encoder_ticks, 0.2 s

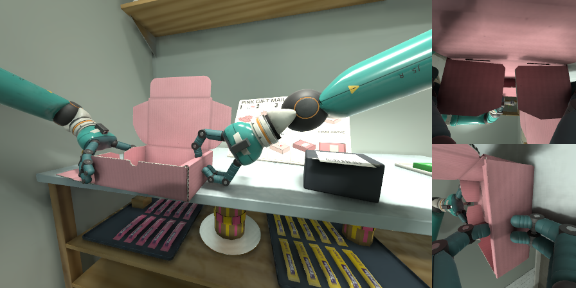R joints 117 48 -99 105 -86 7 -8, 494 137 849, 11 85 -51, 0 -51 -86, 24, tips 0 -25 130, 12 17 129, -12 15 128. L joints 92 96 -88 83 -17 70 -18, 491 346 836, 1 -81 -59, 100 2 0, 126, tips 0 97 131, 12 -93 134, -12 -95 133. Torso joints 364. Base. Head 14 8. Camera 182 22 946, 96 24 -14, 24 -97 0
3384,2592,922,3242,1070,2126,1958,24,0,-25,130,12,17,129,-12,15,128,3091,3139,1046,2990,1853,2846,1841,126,0,97,131,12,-93,134,-12,-95,133,364,0,0,2048,2207,2139

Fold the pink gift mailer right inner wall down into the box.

3373,2585,918,3233,1068,2125,1953,9,0,-18,128,12,16,129,-12,17,130,3092,3138,1046,2988,1852,2848,1842,126,0,95,132,12,-93,134,-12,-96,133,364,0,0,2048,2207,2139
